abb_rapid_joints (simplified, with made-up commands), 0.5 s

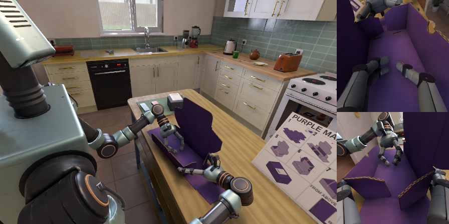R joints 21 13 82 88 -94 16, 526 -98 898, 2 97 -26, 100 -3 -5, 126, tips 0 -94 134, 12 86 141, -12 82 142. L joints 22 -5 92 51 -103 0, 521 21 871, 2 -80 -60, -94 19 -28, 14, tips 0 16 144, 12 -16 147, -12 -15 146. Torso joints 644. Base. Camera 113 -441 1473, 51 69 -52, 81 -58 3
T_ROB_R: MoveAbsJ [21.0,12.7,82.3,87.7,-94.1,16.2], v10, fine, tool0;
T_ROB_R: g_MoveTo 126.1;
T_ROB_R: Set_thumb [0.0,-93.9,134.1];
T_ROB_R: Set_index [11.5,86.3,141.0];
T_ROB_R: Set_middle [-11.5,82.2,142.3];
T_ROB_L: MoveAbsJ [22.2,-4.7,91.7,50.8,-103.3,-0.3], v10, fine, tool0;
T_ROB_L: g_MoveTo 13.9;
T_ROB_L: Set_thumb [0.0,15.6,144.4];
T_ROB_L: Set_index [11.5,-15.7,147.0];
T_ROB_L: Set_middle [-11.5,-15.1,146.2];
Set_torso [644.3];
Set_base [0.0,0.0,0.0];

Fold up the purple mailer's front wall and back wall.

T_ROB_R: MoveAbsJ [21.1,13.2,82.4,88.2,-94.3,16.9], v10, fine, tool0;
T_ROB_R: Set_thumb [0.0,-86.2,137.9];
T_ROB_R: Set_index [11.5,75.8,145.2];
T_ROB_R: Set_middle [-11.5,76.8,144.2];
T_ROB_L: MoveAbsJ [21.4,-5.0,90.0,48.8,-102.1,-1.9], v30, fine, tool0;
T_ROB_L: g_MoveTo 32.3;
T_ROB_L: Set_thumb [0.0,32.6,150.4];
T_ROB_L: Set_index [11.5,-16.1,147.1];
T_ROB_L: Set_middle [-11.5,-16.3,147.2];
Set_torso [643.0];
Set_base [0.0,-0.1,0.0];
